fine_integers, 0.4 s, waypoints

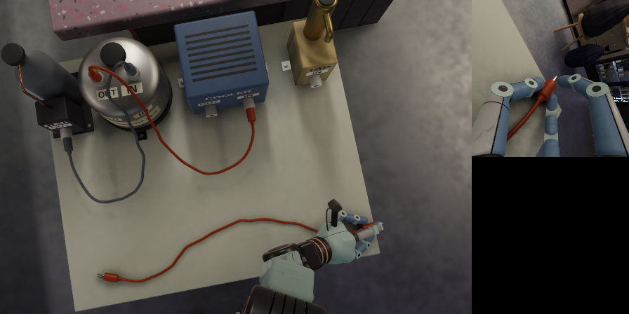R 343 -401 19, 14 -84 -53, -82 -40 41, 24, tips 0 -19 146, 18 11 147, -16 11 146. Base. Camera 419 -118 1096, 12 -2 -99, -17 -99 0
34256,-40123,1880,19972,-9595,7103,2362,0,-1854,14552,1833,1066,14664,-1607,1138,14644,0,0,0

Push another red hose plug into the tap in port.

34066,-40108,1192,20017,-9599,7034,2001,0,-2052,14641,1185,644,14671,-1632,925,14640,16,-2,2
